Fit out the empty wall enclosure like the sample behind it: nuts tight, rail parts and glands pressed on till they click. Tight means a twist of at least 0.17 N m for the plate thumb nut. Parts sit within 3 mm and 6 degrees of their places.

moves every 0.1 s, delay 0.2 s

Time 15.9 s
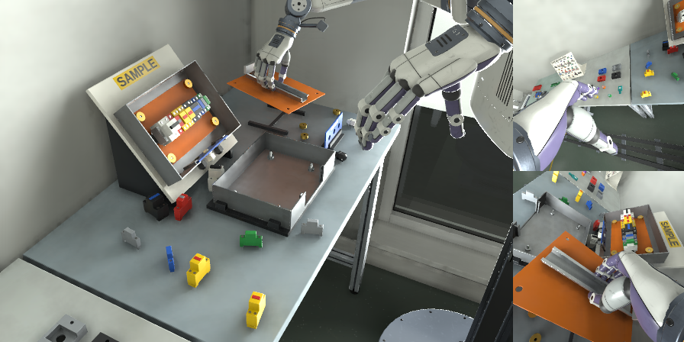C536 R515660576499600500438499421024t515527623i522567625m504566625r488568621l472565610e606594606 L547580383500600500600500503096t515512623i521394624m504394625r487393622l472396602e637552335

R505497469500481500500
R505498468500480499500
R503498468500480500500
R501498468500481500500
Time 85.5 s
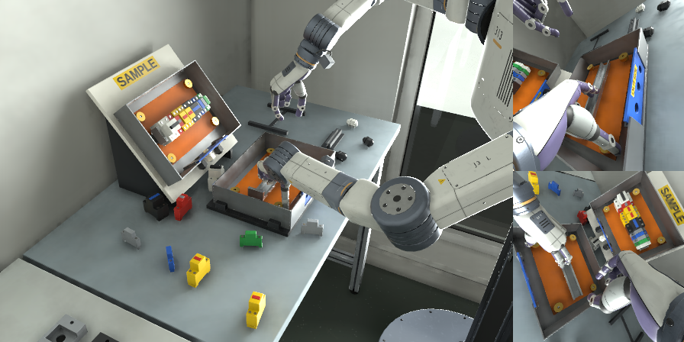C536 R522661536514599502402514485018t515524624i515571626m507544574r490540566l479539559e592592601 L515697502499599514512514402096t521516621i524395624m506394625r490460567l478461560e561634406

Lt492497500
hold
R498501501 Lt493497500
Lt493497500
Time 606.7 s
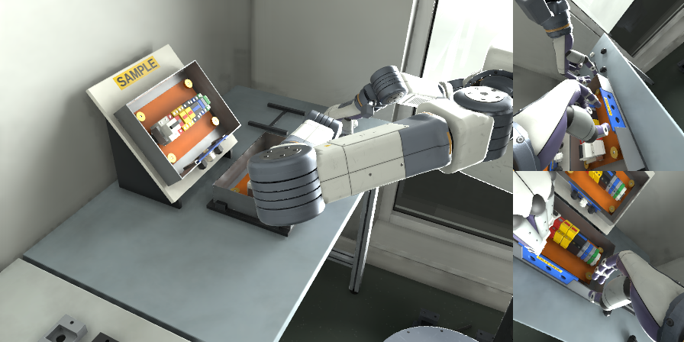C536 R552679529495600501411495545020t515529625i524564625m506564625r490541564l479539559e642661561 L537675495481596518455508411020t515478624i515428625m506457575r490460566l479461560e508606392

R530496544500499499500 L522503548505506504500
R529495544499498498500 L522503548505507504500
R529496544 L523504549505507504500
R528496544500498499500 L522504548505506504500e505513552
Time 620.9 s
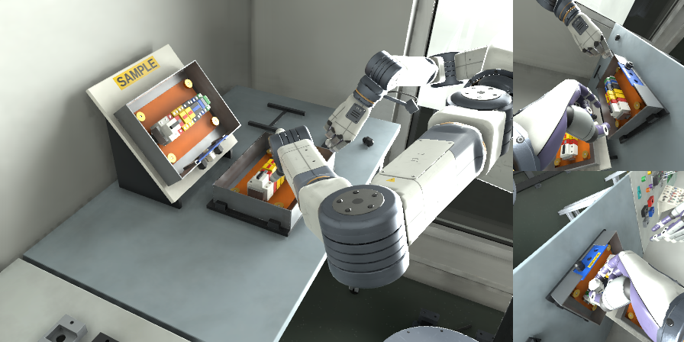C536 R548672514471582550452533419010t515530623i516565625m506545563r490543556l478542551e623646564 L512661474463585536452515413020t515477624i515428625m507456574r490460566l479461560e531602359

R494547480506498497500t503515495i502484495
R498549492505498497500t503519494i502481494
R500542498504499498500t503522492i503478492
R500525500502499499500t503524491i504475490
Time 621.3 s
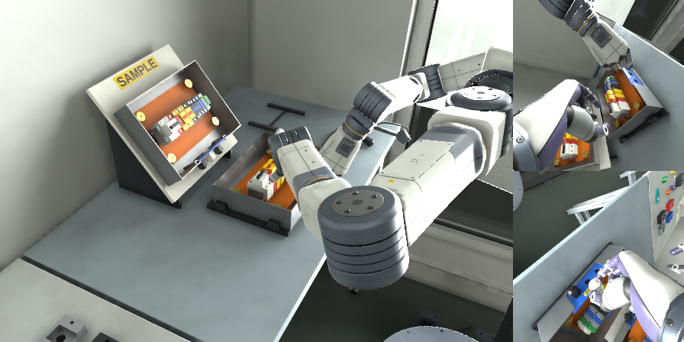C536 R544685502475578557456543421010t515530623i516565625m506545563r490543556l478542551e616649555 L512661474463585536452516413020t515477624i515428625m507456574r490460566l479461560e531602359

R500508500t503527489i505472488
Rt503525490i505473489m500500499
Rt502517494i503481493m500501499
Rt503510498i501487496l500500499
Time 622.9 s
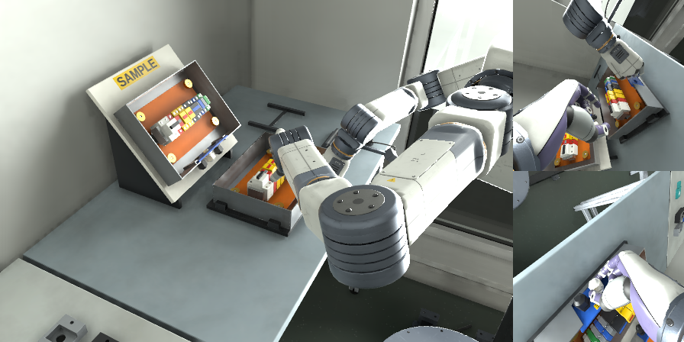C536 R540696504476577559458547422010t515531624i515565625m506546562r490544556l478542551e616652553 L512661474463585536452516413020t515477624i515428625m507456574r490460566l479461560e531602359

Rt502524491i505474489
R499500501t500512496i502487496
R501500500t499500500i498499500
R505501499500500499500t497498500i495503500
R505500498t499496500i499505500
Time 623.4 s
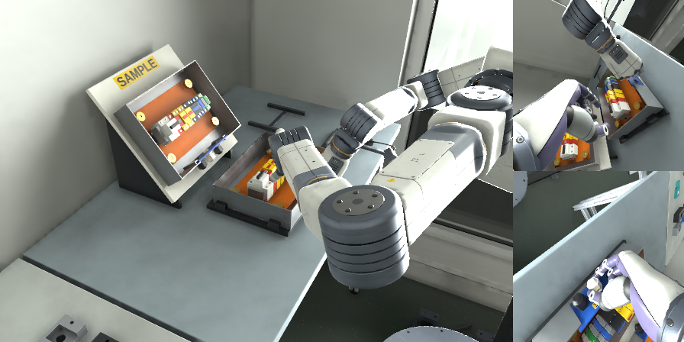C536 R540696504476577559458547422010t518530624i519565625m506546562r490544556l478542551e616651553 L512661474463585536452516413020t515477624i515428625m507456574r490460566l479461560e531601359

R509498495t499494500i498505500m500499503r500499502l500499501
R514494492t499494500m500498507r500496504l501498505
R516482496499502501500i499502500m500498507r500499504l500499503
R513466505496505504500m500499507r500498504l501498503
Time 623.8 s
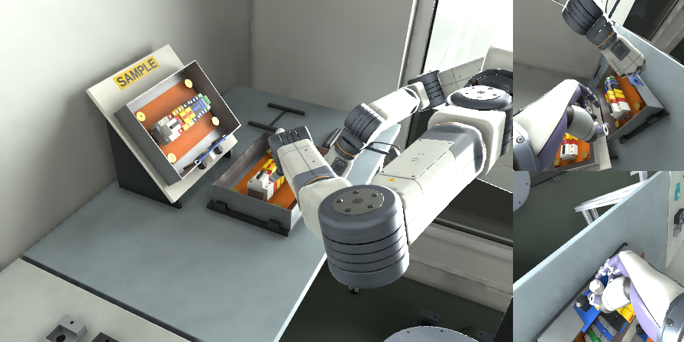C536 R544695502476577559458547422019t515524624i515571626m506544566r490542558l478541553e617652553 L512661474463585536452516413020t515477624i515428625m507456574r490460566l479461560e531602359

R513465520494507506500m500500502r500499506l501498503
R519481536493508508500m500500502
R525497545493509509500m500500502r500501503l500500502
R529506549493509509500r500501502l500500502
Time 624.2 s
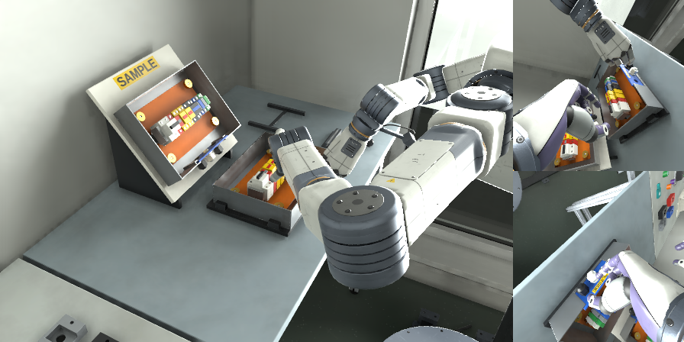C536 R549683507475579556450539423020t515522624i515572626m506543571r490540564l479539557e621651558 L512661474463585536452516414020t515477624i515428625m507456574r490460566l479461560e531602359

R528510548493509509500m500500502r500500501
R527512546493509509500l500500501e569495521
R527512547494509510500m500501501e570491517
R528512547495509510500e570488511
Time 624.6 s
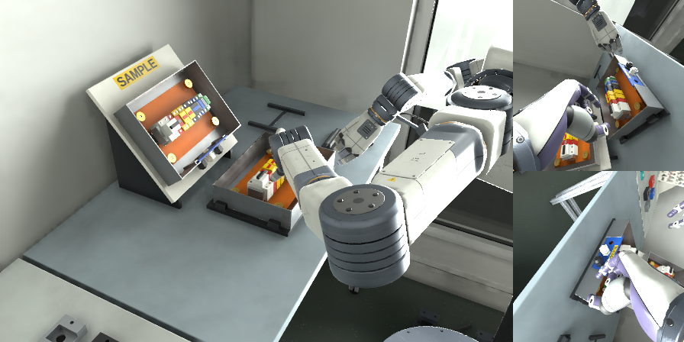C536 R562687529471581551434521428020t515522624i515572626m506543574r490540566l479538559e655651573 L512661474463585536452516414020t515477624i515428625m507456574r490460566l479461560e531602359

R529512547495509510500e567485505
R528512547495509511500e563481501
R528512548495509511500
R527512547496509511500
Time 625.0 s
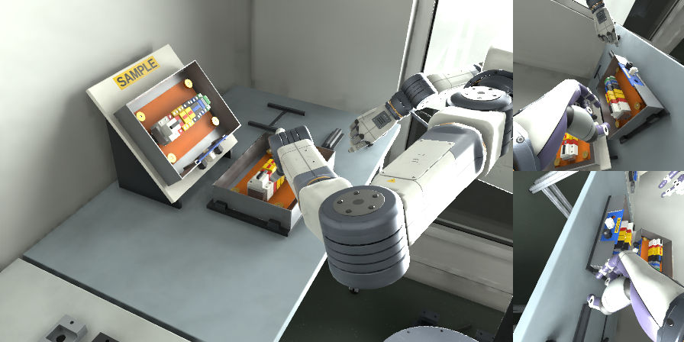C536 R573691546466580549424507435021t515522624i515572626m507544574r490540566l479539559e676647575 L512661474463585536452516414020t515477624i515428625m507456574r490460566l479461560e531602359

R525511543496509511500
R523511539496510511500
R517508527498507509500
R508504513
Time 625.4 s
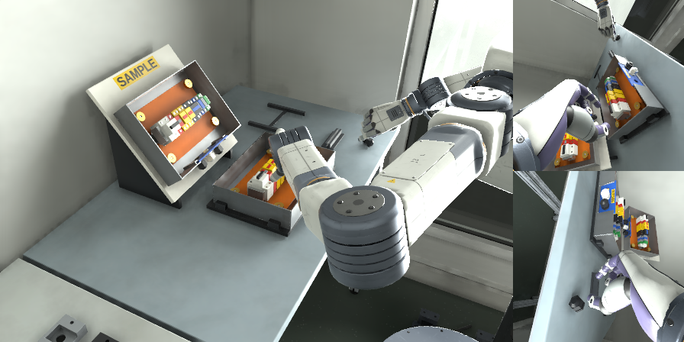C536 R584695565460578548416490446021t515522624i515572626m507544574r490540566l479539559e698638573 L512661474463585536452516414020t515477624i515428625m507456574r490460566l479461560e531602359

R501500503500501501500
hold
hold
hold
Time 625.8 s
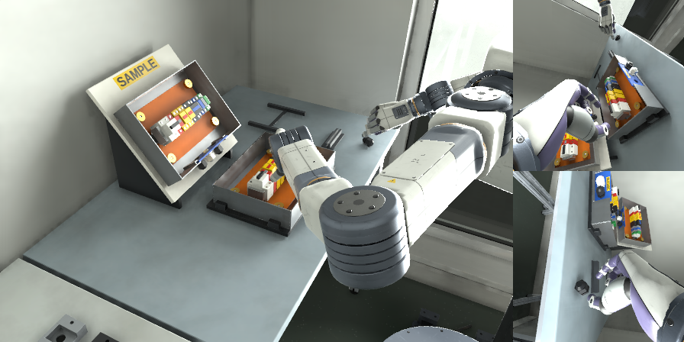C536 R587697571457576549415484450021t515522624i515572626m507544574r490540566l479539559e705637570 L512661474463585536452516413020t515477624i515428625m507456574r490460566l479461560e531602359

R501502501500497500500 L501500500500500501500
R502506503501495500500
R501513503501496500500
R500518500
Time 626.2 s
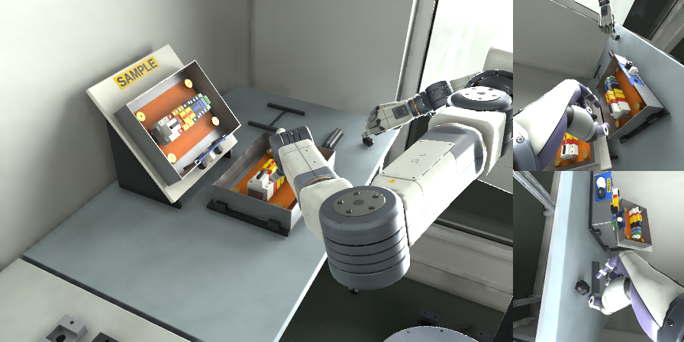C536 R587698571456576548416485447021t515522624i515572626m507544574r490540566l479539559e705636571 L513661474462585536452515414020t515477624i515428625m507456574r490460566l479461560e531602359

R500517499
R500510500
R500505500
hold
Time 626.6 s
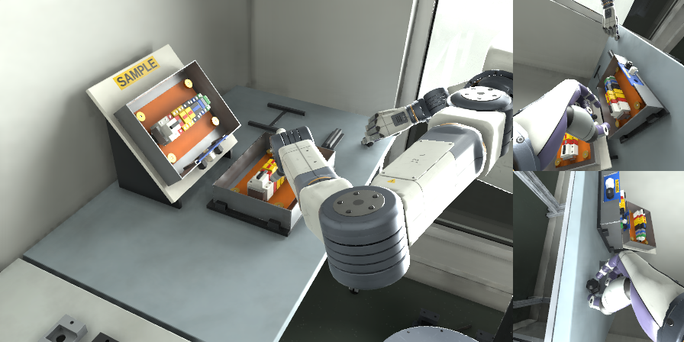C536 R587704571455575548417485446021t515522624i515572626m507544574r490540566l479539559e704639570 L513661474462585536452515413020t515477624i515428625m507456574r490460566l479461560e531602359

Rt500499501
hold
Rt501504501i500493500
Rt501504500i500494500
Rt501511498i501489498m500500499r500500499l500501499
Rt502523493i503479493m500500497r500500497l501501498
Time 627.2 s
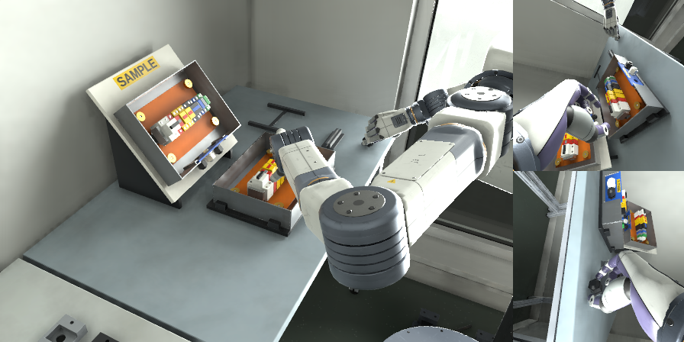C536 R587704571455575548417485446018t514524625i515569626m507544574r490540566l479539559e704639570 L513661474462585536452515413020t515477624i515428625m507456574r490460566l479461560e531602359

Rt503529489i504473489l501501497
Rt502519494i503481493m500500497r500500497
R499497499t502516495i503482494m500500497r500500497l500500498
R495485492501498498500t503516495m500500497r500500497l500500498
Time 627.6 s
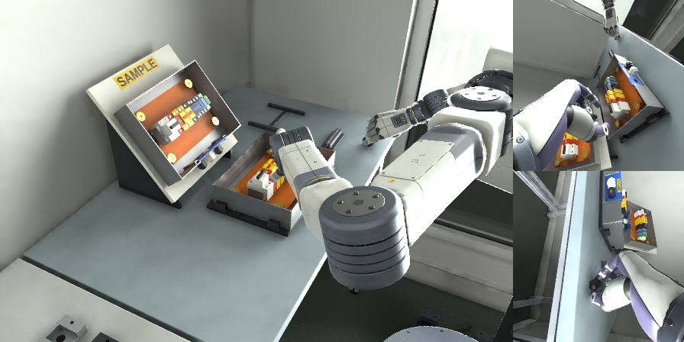C536 R587705571455575548417485446009t514531623i515564625m507544571r490540563l479540557e704639570 L512661474462585536452515413020t515477624i515428625m507456574r490460566l479461560e531602359

R489472482503496496500t503517495i503481494m500500497r500500497l500500498
R481471469505494494500t503519494i504479493m500500497r500500497l500501498
R476478459505493493500t503520493i504479492m500500497l500501498
R472482454505493492500t503522493i504477491m500500497r500501498l500501498
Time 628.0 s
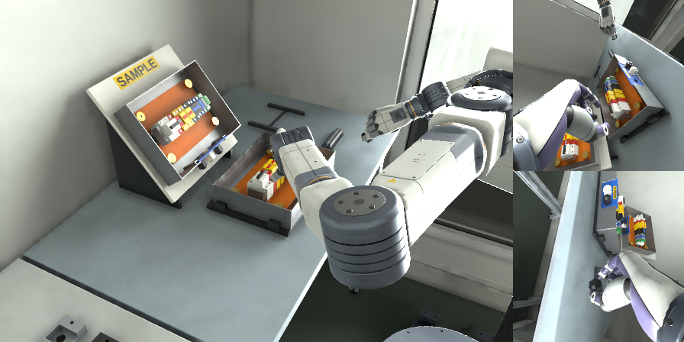C536 R583696564456576549419491442009t515530624i516564625m507544567r490540559l479540554e699637573 L513661474462585536452515413020t515477624i515428625m507456574r490460566l479461560e531602359

R471484452506493492500i503476491m500500497l500501498
R471485452506493493500t504523492i503476490m500501498r500501499
R471484452506493493500t504524492i502475490r499501499
R472484452506492493500t505524491e435516495
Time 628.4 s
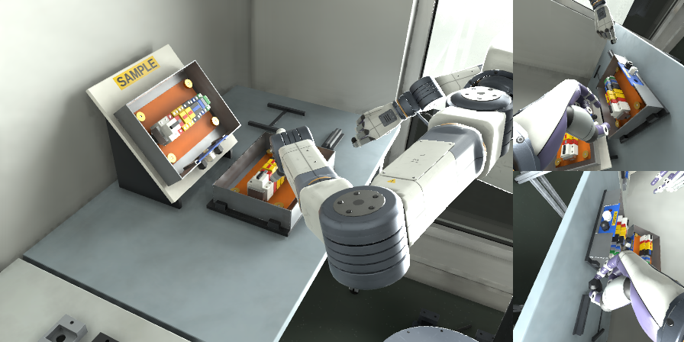C536 R572689547459576550425503434009t514531624i518564625m507544563r490541557l478541551e686644575 L513661474462585536452515413020t515477624i515428625m507456574r490460566l479461560e531602359

R472485452507492493500t506525491i500474489r500501499e432512491
R472486453507493494500t507526491r500501499e431509485
R471485452507493494500t507526490i501473488r500502499
R471485453507493494500t509525490i495472487
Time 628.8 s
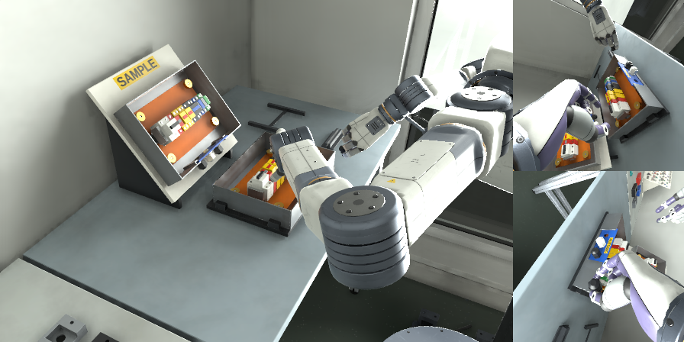C536 R559682525461575554435519427006t512532623i526562625m507545563r490542556l478542551e652652571 L512661474462585536452515413020t515477624i515428625m507456574r490460566l479461560e531602359

R472486453507493494500t511525490i497471486
R472492452507493494500t510528489i504472488
R473501453507493495500t505528489i505474489
R479520462507493495500
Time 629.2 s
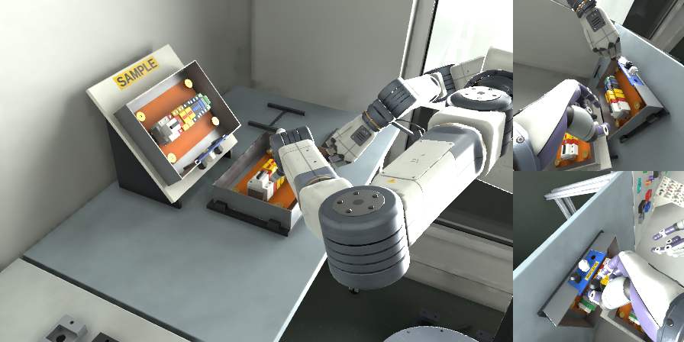C536 R548677507462573557443531424009t518530624i515563625m507545563r490543556l478542551e630652563 L512661474462585536452515413020t515477624i515428625m507456574r490460566l479461560e531602359

R485537475507493496500t500527490 L500500500
R493546487507494496500
R498542496505495497500t500525490i505475489
R501526500
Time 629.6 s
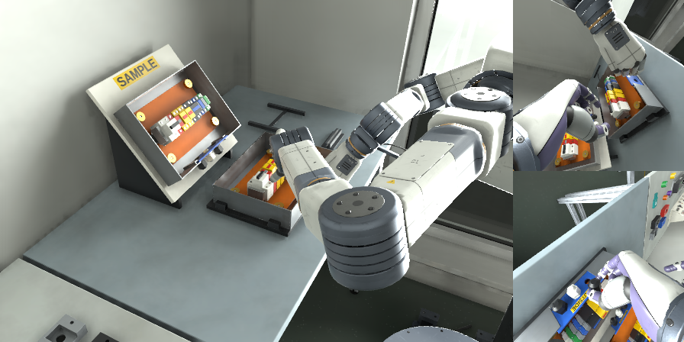C536 R539687493462569562454543423009t519530624i515563625m507545563r490543556l478542551e614652550 L512661474462585536452515413020t515477624i515428625m507456574r490460566l479461560e531602359

R501509501501498500500
R501501500500499500500
R500500500t500527489i505473488
hold
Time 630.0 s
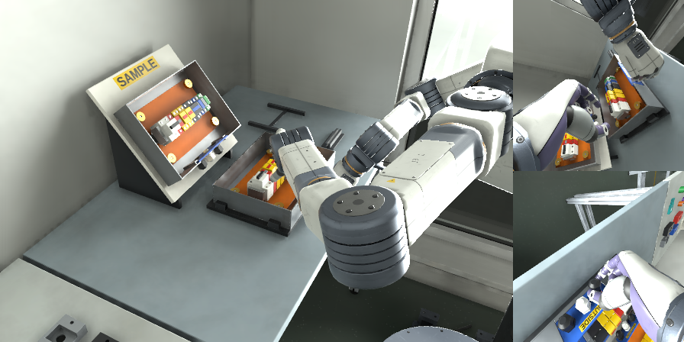C536 R539696493461567563458547423009t518531624i515564625m507545563r490543556l478542551e614655547 L512661474462585536452515413020t515477624i515428625m507456574r490460566l479461560e531602359

R498500502499498499500
R496499504498496497500
R495499505498495497500
R495499504
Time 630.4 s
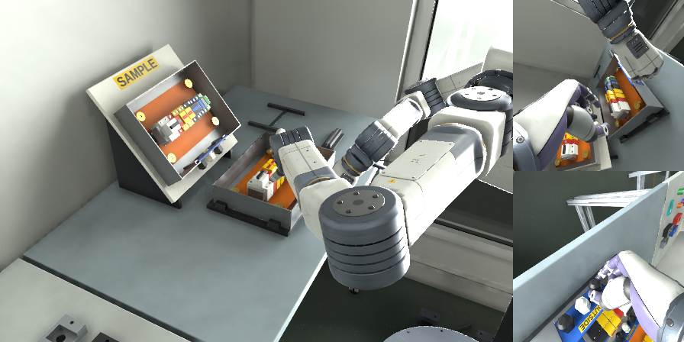C536 R539696493460569561460547421009t516531624i515564625m507545563r490543556l478542551e614655548 L512661474462585536452515413020t515477624i515428625m507456574r490460566l479461560e531602359

R495500503
R495500502
R495500502
R494500503
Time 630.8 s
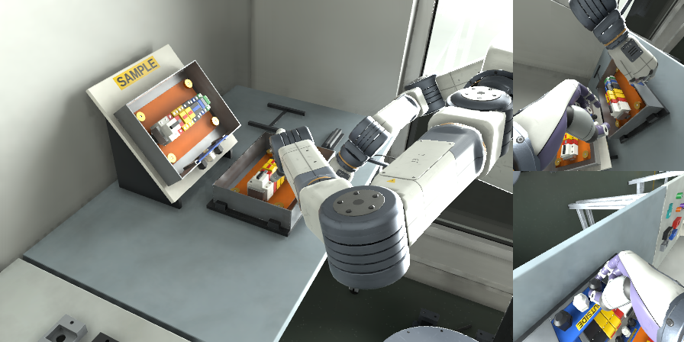C536 R537696495460570559464547419009t516531624i515564625m507545563r490543556l478542551e614653549 L512661474462585536452515413020t515477624i515428625m507456574r490460566l479461560e531602359

R495500503
R496500502500500500500
Rt501527489i506471487
R499500500
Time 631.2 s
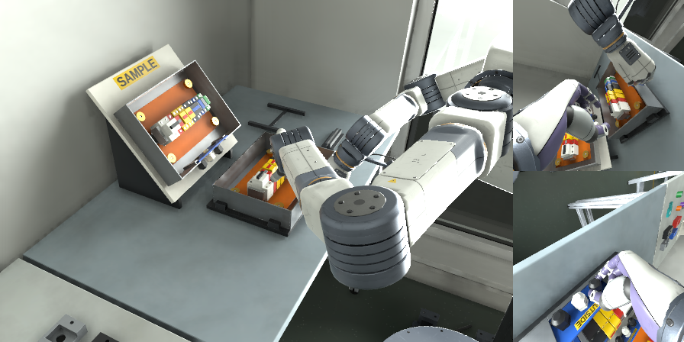C536 R536696495460571558464546419009t517531624i515564625m507545563r490543556l478542551e613653549 L513661474462585536452515413020t515477624i515428625m507456574r490460566l479461560e531602359

hold
R499500501
hold
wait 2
Rt500516495i503483494 L497511485
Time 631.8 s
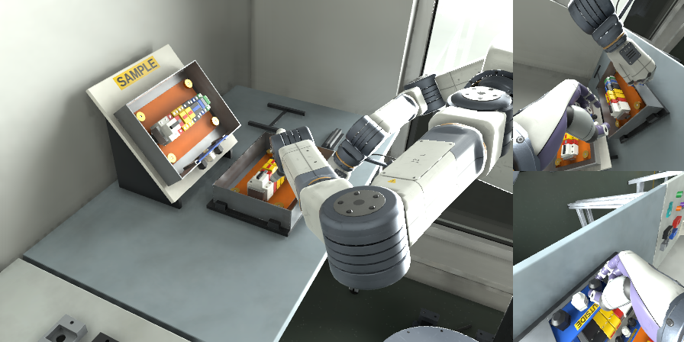C536 R536696495460571558464546419009t516531624i515563625m507545563r490543556l478542551e613653549 L513661474462585536452515413020t515477624i515428625m507456574r490460566l479461560e531602359

R500500501t500501500i500498500 L494522470
R502499499t500498500i500502500 L493525466
R505499498t500496500i500503500 L494521472
R511496495t500493500i500505500m500500502r500499502l500499501 L496512484
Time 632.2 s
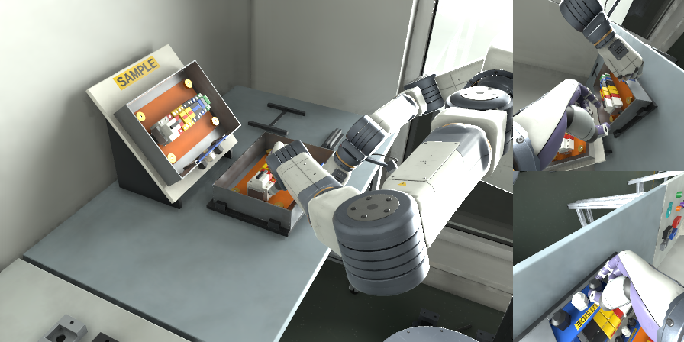C536 R536696495460570559464546419011t516529624i515566626m507545563r490543556l478542551e613653549 L511668464462585536452515413020t515477624i515428625m507456574r490460566l479461560e537601354

R516490493t499494500i500506500m500499506r500498503l500499504
R515476500i500504500r500498506l500499503
R511465512i500501500m499500506l501499505
R513467526m499500505l500500503
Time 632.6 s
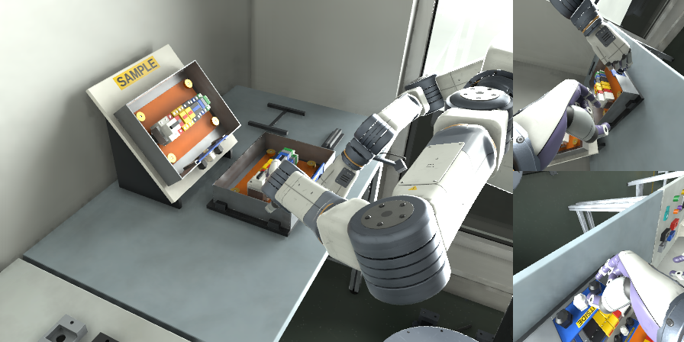C536 R541693493460570558464546419020t516523624i515571625m507544567r490542558l478541553e614653550 L510671460462585536452516414020t515477624i515428625m507456574r490460566l479461560e539600352

R518476536i500499500m500499504r500500502l500500503
R522484543m500500502r500500502
R524488545m500500502r500500502
R523490544r500500502l501500501
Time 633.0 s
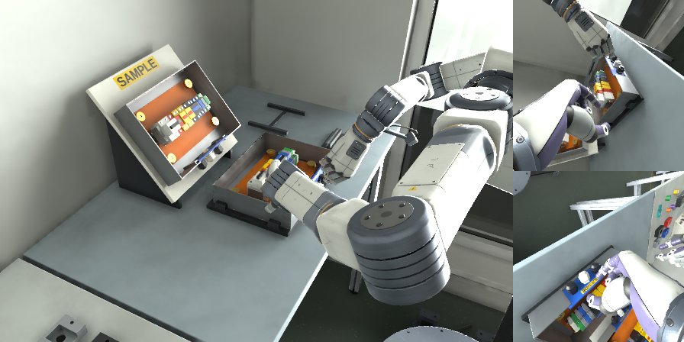C536 R547681505460570558464546419021t515522624i515572625m506543573r490541563l478540557e619648559 L510671460462585536452515414020t515477624i515428625m507456574r490460566l479461560e539600352

R523491544
R523491544r500499501
R523491545r500499501l500499501
R523491544
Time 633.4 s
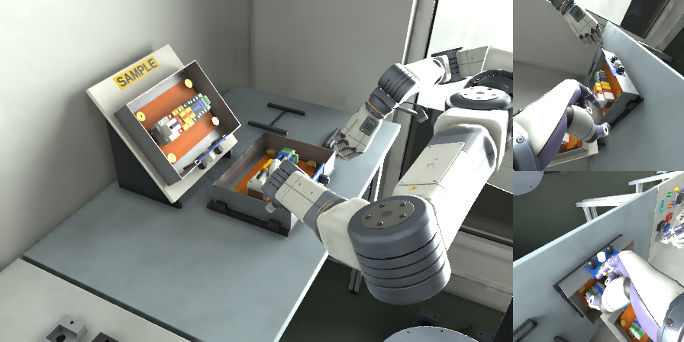C536 R557676523459570558464546419021t515522624i515572625m506543574r490541565l479540559e635643572 L510671460462585536452515414020t515477624i515428625m507456574r490460566l479461560e539600352

R523491544
R521491540
R517493534
R510496520
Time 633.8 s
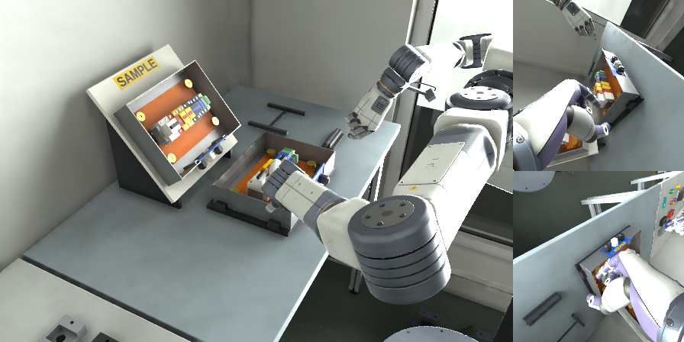C536 R569672544460570558464546419021t515522624i515572625m506543574r490540566l478539559e659634583 L510671460462585536452515414020t515477624i515428625m507456574r490460566l479461560e539600352

hold
hold
hold
hold
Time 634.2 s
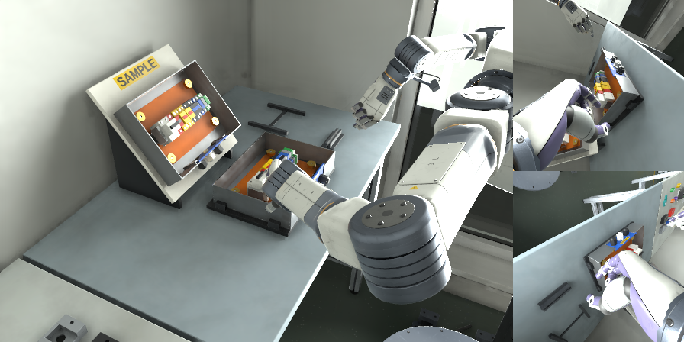C536 R571671549460570558464546419021t515522624i515572625m506543574r490540566l478539559e665632584 L510671460462585536452515414020t515477624i515428625m507456574r490460566l479461560e539600352

hold
hold
hold
hold
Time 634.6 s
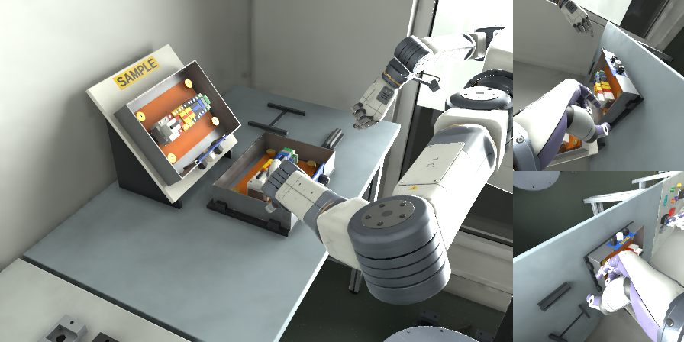C536 R571671549460570559464546419021t515522624i515572625m506543574r490540566l478539559e665632584 L510671460462585536452515414020t515477624i515428625m507456574r490460566l479461560e539600352

hold
hold
hold
hold
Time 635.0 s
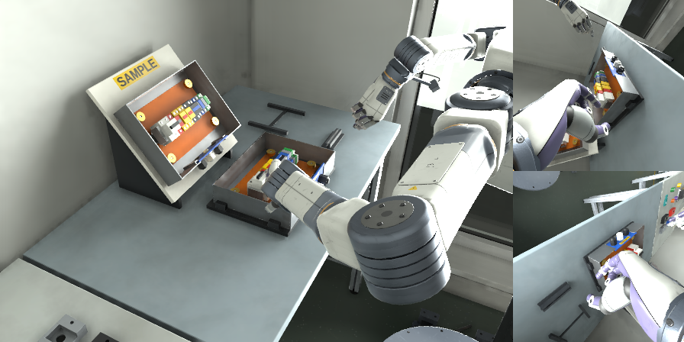C536 R571671549460570559464546419021t515522624i515572625m506543574r490540566l478539559e665632584 L510671460462585536452515414020t515477624i515428625m507456574r490460566l479461560e539600352

done
